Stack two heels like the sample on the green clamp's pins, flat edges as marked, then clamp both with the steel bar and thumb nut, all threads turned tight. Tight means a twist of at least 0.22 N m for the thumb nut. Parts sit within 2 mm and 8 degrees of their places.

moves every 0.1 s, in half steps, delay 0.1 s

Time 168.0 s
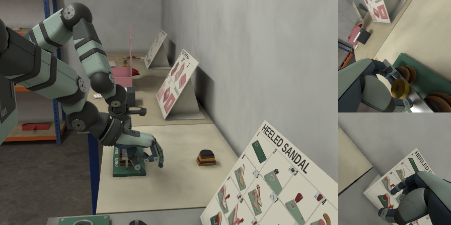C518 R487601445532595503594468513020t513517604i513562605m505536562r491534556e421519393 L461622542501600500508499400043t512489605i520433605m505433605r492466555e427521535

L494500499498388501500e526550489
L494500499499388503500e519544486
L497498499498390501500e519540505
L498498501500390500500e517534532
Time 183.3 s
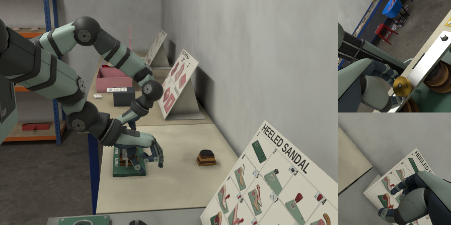C518 R487601445532595503594468513020t512517604i513562605m505536562r491534556e421519393 L460623540500600500600500504017t501474602i519442605m505448604r492464547e432531538

L500498507t503505501i500496500m500496500
Lt507509502i500493500m500491501r500501502
Lt510513502i500491500m500485501r500501504
Lt510512501i501494500m500488501r500501504
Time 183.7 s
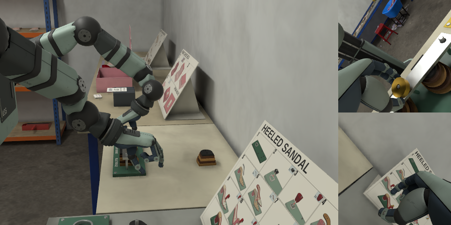C518 R487601445532595503594468513020t512517604i513562605m505536562r491534556e421519393 L460623541500600500600500505028t503481603i519438606m505442604r492464547e432531538

Lt505506501m500494501r500501505
Lt502501500m500499500r500501504
Lr500501504
hold
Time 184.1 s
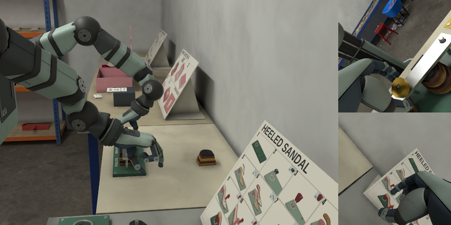C518 R487601445532595503594468513020t512517604i513562605m505536562r491534556e421519393 L460623541500600500600500505047t512491604i520432605m505431605r492466553e432531538

hold
L498500501500474500500t501498500i500501500m500501500
L498498501500448500500t501493500i500503500m500503500
L499498503500426500500t500498500i500501500m500501500
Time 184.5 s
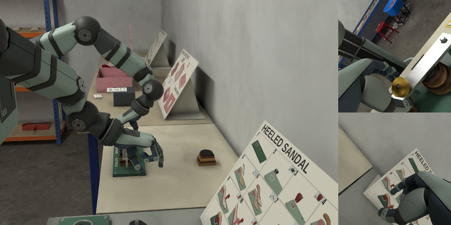C518 R487601445532595503594468513020t512517604i513562605m505536562r491534556e421519393 L460623540500600501599500512046t512490604i520432605m505431605r492466555e432531541

L499498503500412500500
L500498500497406499500
L500498500497410499500e470484582
L500498500500424500500
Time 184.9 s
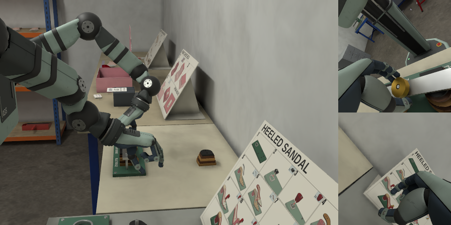C518 R487601445532595503594468513020t512517604i513562605m505536562r491534556e421519393 L461623540500600501574500567042t513488604i520433605m505432605r492466555e429528558

L498498501500444500500t500499500i500502500m500502500
L498498501500470500500t500495500i500506500m500505500
Lt500492500i500509500m501508500
Lt500489500i500508500m501510500
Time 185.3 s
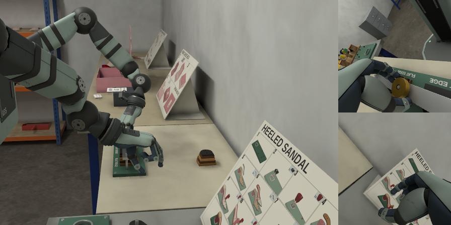C518 R487601445532595503594468513020t512517604i513562605m505536562r491534556e421519393 L461623541500600501539499592040t513487604i520435606m505434605r492466555e424525567

L497500499499500498500t500496500i500506500m500505500
L497498499t500502500i500501500m500505500
Lt500494499i499504499m500502499
Lt502481495i499509497m500507497r500500498
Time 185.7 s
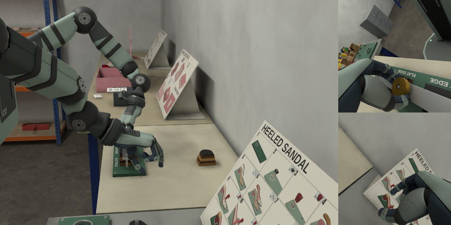C518 R487601445532595503594468513020t512517604i513562605m505536562r491534556e421519393 L461623541500600500539500592028t513483605i520441606m505442605r492466555e424525567

L498500501t503470490i498514496m499511495
Lt503469488i498515495m499512495r500500497
Li498517495m499512495
Lr500500498
Lt503471489m500511496r500500498
